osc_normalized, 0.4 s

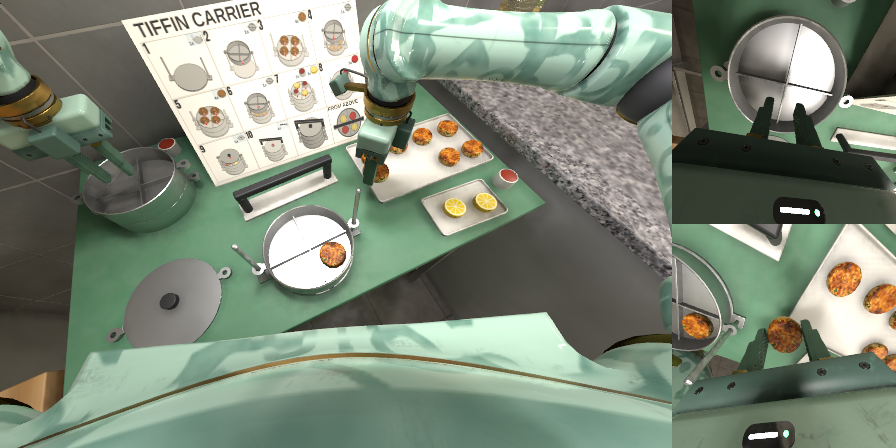R 450 -102 97, 0 0 -100, 88 -47 0, 46. L 464 378 115, 0 0 -100, 37 -93 0, 29. Base. Camera 158 -5 435, 46 -4 -89, -8 -100 0

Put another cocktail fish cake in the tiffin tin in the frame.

[-0.267, 0.463, 0.043, 0.003, -0.010, 0.073, 0.22, 0.000, 0.000, 0.000, 0.000, 0.000, 0.000, 0.48, 0.000, 0.000, 0.000]
